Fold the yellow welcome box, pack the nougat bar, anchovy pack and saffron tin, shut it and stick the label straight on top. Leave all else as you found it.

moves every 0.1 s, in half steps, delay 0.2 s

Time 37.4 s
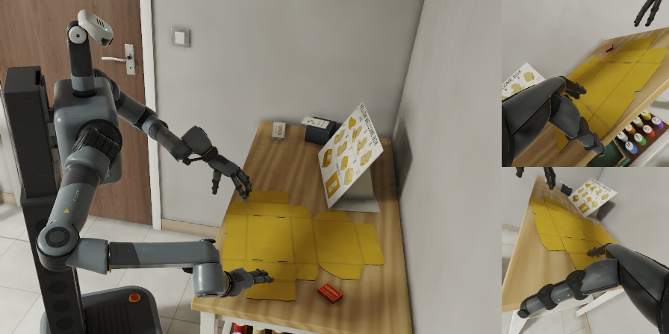C532 R503762498504598520570483570096t584473592i531621616m506651603r478644597e399702469 L493755606519598492409520537096t517513622i529394623m506393625r482393621e405728688

R529532495512468499500t513505489i501506496 L465516446497498492500
R541544493516456498500t512505489i501506496 L453522425495498491500e483538462
R546550494516450498500t511505488i501506496m500501499 L447524417497500490500
R547552501514448499500t510505487i501505495m500501498 L444526416496500488500
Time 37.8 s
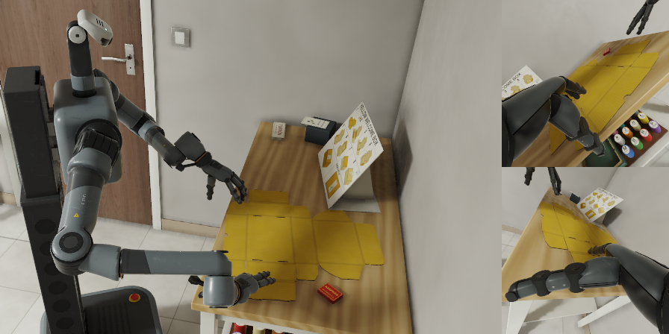C532 R509769496500596529549475583096t601479579i531627612m506653601r478644597e412709472 L485758593524596490410526536096t517513622i529394623m506393625r482393621e403734682

R542552508511452501500t510505486i501505495 L449528423494500489500
R533546512507460505500t509506486i501506495m500502497 L467538452
R523536513501470507500t508506486m500504495 L488544481499500498500
R512520509498484504500t507506485i501505495 L498542497
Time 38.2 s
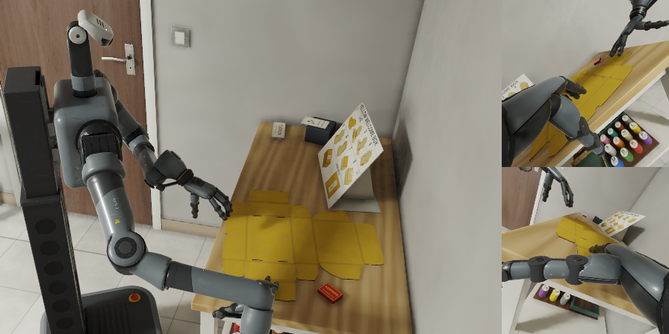C532 R517778497490593535522468592096t612486564i532630609m506652603r478644597e441716486 L476764580530595487412532535096t517513622i529394623m506393625r482393621e397741673

R503506508t506507486m500502497 L498534501
R502500519t506507485 L497530500
R506500536t505508485i500503497m500498502 L500528500e496500501
R509502547t504507486m500498503 L501520502e500500503
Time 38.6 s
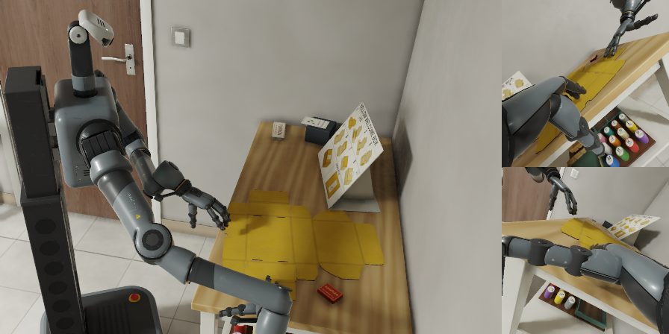C532 R519780500486593534516469594096t620493546i532633607m506655599r478644597e448716491 L476772579530595487412533535096t517513622i529394623m506393625r482393621e394743672

R511502550i501505495
R508500549i501505495
R508498549i501505495m500500499
R508500549m500501498
